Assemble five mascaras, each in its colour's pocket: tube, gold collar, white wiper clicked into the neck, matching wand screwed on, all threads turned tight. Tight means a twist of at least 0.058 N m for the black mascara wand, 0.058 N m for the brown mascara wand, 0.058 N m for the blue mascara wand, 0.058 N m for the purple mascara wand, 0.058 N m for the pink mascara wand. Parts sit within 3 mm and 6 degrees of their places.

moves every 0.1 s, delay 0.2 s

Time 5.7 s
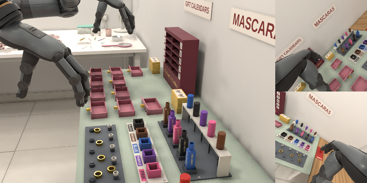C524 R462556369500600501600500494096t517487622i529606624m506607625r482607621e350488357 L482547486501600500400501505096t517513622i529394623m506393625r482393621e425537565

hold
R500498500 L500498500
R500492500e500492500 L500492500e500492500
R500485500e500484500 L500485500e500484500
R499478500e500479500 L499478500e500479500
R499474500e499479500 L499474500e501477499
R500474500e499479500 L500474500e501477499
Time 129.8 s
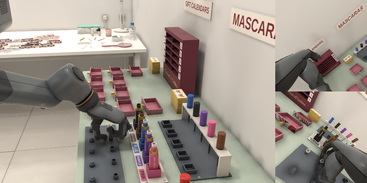C524 R483616423499600501599501516012t517527607i526566609m506544575r487540567e413531348 L496517510501600500401501488096t517513622i529394623m506393625r482393621e427507578

R500496499
hold
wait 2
Rt500505500i499495500
hold
Ri499495500
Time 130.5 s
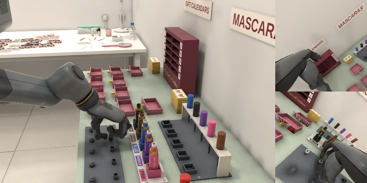C524 R483615422499600501599501516011t517527607i526566609m506544575r487540567e413531348 L496517510501600500401501488096t517513622i529394623m506393625r482393621e427507578

Ri499495500
Ri499495500
Rt500501500i499495500
Rt500503500i499495500
Rt500500499i500499499
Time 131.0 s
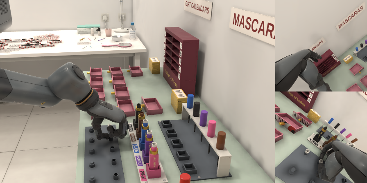C524 R483615422499600501599501516002t517532608i525557609m506544575r487540567e413531348 L496517510501600500401501488096t517513622i529394623m506393625r482393621e427507578

Rt501501499i500498498m500500498r500500498
Rm500500497r500500497
R500499500t501503499i500497499
R500496500m500500497r500500497
R500493500m500500497
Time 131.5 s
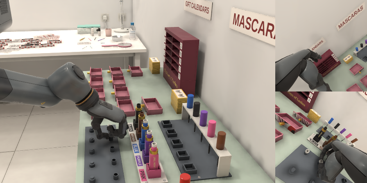C524 R483615422499600501599501516001t518532607i525556609m506544573r487540564e413531348 L496517510501600500401501488096t517513622i529394623m506393625r482393621e427507578

R499491500t500503500m500500497r500501498
R501485500
R504476500
R513468502
R524464505
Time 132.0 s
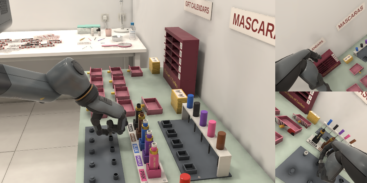C524 R484610422499600501599501515001t517532608i525555609m506544569r487541562e414526346 L496517510501600500401501488096t517513622i529394623m506393625r482393621e427507578

R534467507e521489507
R540477507e525498512
R537490507e522505512
R528501505
R516506503
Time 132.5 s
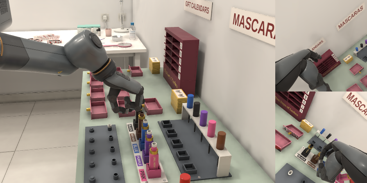C524 R500594425499600501599501516001t517532608i525555609m506544569r487541562e424523350 L496518510501600500401501488096t517513622i529394623m506393625r482393621e427507579

R506504501
hold
hold
hold
hold
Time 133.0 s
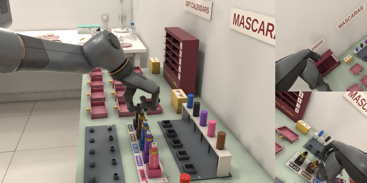C524 R506596426499600501599501516001t517532608i525555609m506544569r487541562e426525352 L496517510501600500401501488096t517513622i529394623m506393625r482393621e427507578

R500501500
R500504500
R500506500
R500505500
R500504500
hold
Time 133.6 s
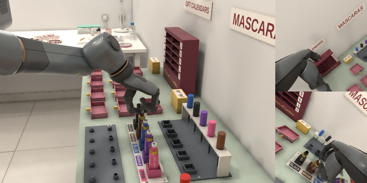C524 R506598426499600501599501516001t517532608i525555609m506544569r487541562e426526352 L496517510501600500401501488096t517513622i529394623m506393625r482393621e427507578

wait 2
Rt500501499i500499499
Rt500500501i500499500
Rt500499500i500501500
Rt500498500i500502500
Rt500497500i500503500
R500500500t500497500i500503500
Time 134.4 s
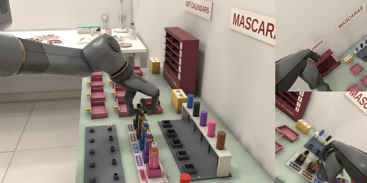C524 R506598426499600501599501516002t516531608i525556609m506544569r487541562e426526352 L496517510501600500401501488096t517513622i529394623m506393625r482393621e427507578

R500499500t501492500i501510500m500500502r500499502
Rt501494500m500500504r500499503
Rt501497500i501507500m500500504r500499504
Rm500500503
Rt500501500m500500502r500500502
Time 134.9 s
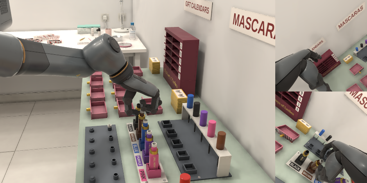C524 R506598426499600501599501516014t517524608i526566609m506544572r487540564e426526352 L496517510501600500401501488096t517513622i529394623m506393625r482393621e427507578

R500499500
R497500501500501499500
R492502504500501497500
R487503506500500496500
R486503507501499495500
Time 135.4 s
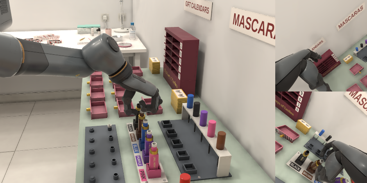C524 R504599427501600501599499515014t517525608i526568609m506544574r487540566e425527352 L496517510501600500401501488096t517513622i529394623m506393625r482393621e427507578

R490503505501500496500
R495504502
R499505501
R499508500
R498511499m500500501
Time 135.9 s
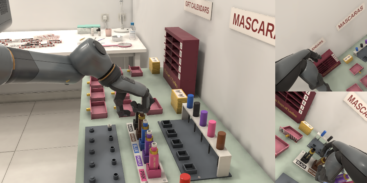C524 R501600429507600501599493515014t517525608i526568609m506544574r487540566e423530352 L496517510501600500401501488096t517513622i529394623m506393625r482393621e427507578

R497515498500500503500m500500502
R496519497500500504500m500500503
R495522497500500505500
R495524496
R495526496500501506500m500500504
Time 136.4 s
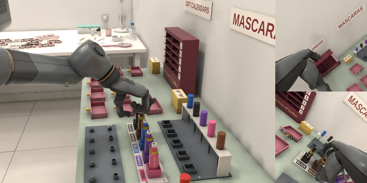C524 R500600429508600501598492516014t517525608i526568609m506544572r487540566e422531352 L495517510501600500401501488096t517513622i529394623m506393625r482393621e427507579

R495527496
hold
R494527496500500507500m500500505
hold
hold
R496523497501501506500t500501500i500499500m500499503
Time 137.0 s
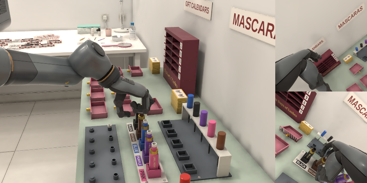C524 R500600429508600500598492516015t517525608i526568609m506544572r487540566e422531352 L495517510501600500401501488096t517513622i529394623m506393625r482393621e427507579

R497518498501501505500t500503499i500498499m500499500r500500498
R498512499501500503500m500499499r500500497
R499506500501500502500i500498499m500500498r500500497e501497500
R499500500t500499501i500500501m500500503r500500502
R497494500t500499501
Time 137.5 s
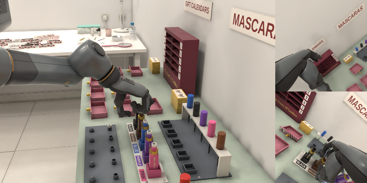C524 R501600429508600501598492516011t518527607i526566608m506544571r487540564e422530352 L496517510501600500401501488096t517513622i529394623m506393625r482393621e427507579

R488492502500500502500m500500504
R478493504500500502500m500500502
R470503511500500503500
R467512517499500503500
R472523516499500503500
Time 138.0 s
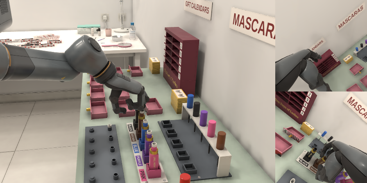C524 R494598430505600502599495515012t517527608i526566609m506544575r487540567e420528350 L496517510501600500401501488096t517513622i529394623m506393625r482393621e427507579

R480530510500500503500
R486530505500500503500e498515505
R491522501499500502500
R496512500
R499504500500500501500
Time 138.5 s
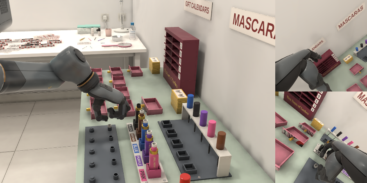C524 R482611437500600500599500515012t517527608i526566609m506544575r487540567e419537353 L496517510501600500401501488096t517513622i529394623m506393625r482393621e427507578

hold
hold
R500504500
R500509500
R500510500
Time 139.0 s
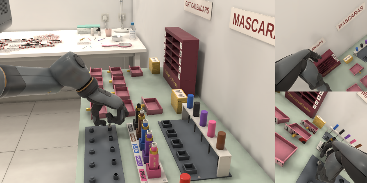C524 R481612437499600500599501515012t517527608i526566609m506544575r487540567e419538353 L496517510501600500401501488096t517513622i529394623m506393625r482393621e427507578

R500507500
hold
R500501500
hold
hold
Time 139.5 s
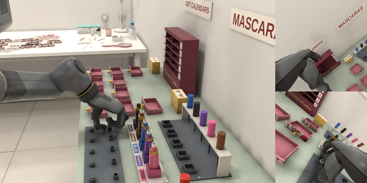C524 R481616437499600500599501515012t517527608i526566609m506544575r487540567e419540354 L496517510501600500401501488096t517513622i529394623m506393625r482393621e427507578

R500498499
R500497499
hold
hold
hold
Rt500505500i500495500
